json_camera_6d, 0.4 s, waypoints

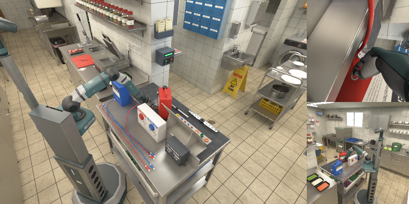R 13 51 1617, 69 67 27, 4 -41 91, 0, tips 16 36 125, 17 53 126, 6 45 62. Base. Camera 1138, 1 -77 -64
{"arm": {"position": [0.013, 0.051, 1.617], "rotation": [-0.725, 0.617, 0.307, 0.038, -0.410, 0.911], "gripper": 0.000, "thumb": [0.016, 0.036, 0.125], "index": [0.017, 0.053, 0.126], "middle": [0.006, 0.045, 0.062]}, "base": [0.000, 0.000, 0.000]}

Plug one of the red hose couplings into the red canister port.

{"arm": {"position": [0.034, 0.051, 1.615], "rotation": [-0.719, 0.625, 0.306, 0.038, -0.403, 0.914], "gripper": 0.000, "thumb": [0.018, 0.064, 0.113], "index": [0.022, 0.025, 0.112], "middle": [0.006, 0.045, 0.063]}, "base": [0.000, 0.000, -0.002]}
